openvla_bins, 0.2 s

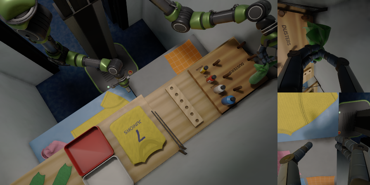R -98 -50 1297, 0 19 98, -56 -81 16, 60, tips 0 -39 145, 12 38 147, -12 38 147. L 591 -140 840, 36 69 63, 41 50 -77, 0, tips 0 -6 140, 12 -18 145, -12 -17 146. Base. Camera 1376, 0 -19 -98

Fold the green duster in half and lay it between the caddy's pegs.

128 128 128 128 128 128 122 128 128 128 128 128 128 128 128 128 138 141 127 130 128 128 0 128 128 128 128 128 128 128 128 128 128 128 128
